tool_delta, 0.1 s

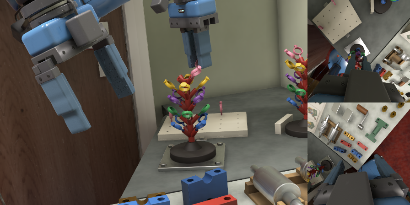R -83 137 581, 34 94 -1, -51 18 -84, 94. L 77 151 923, 7 100 5, 57 0 -82, 22. Base. Camera 350, -3 24 97, 99 11 0

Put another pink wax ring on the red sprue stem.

R500500500 L495499505500500500499 B500500500
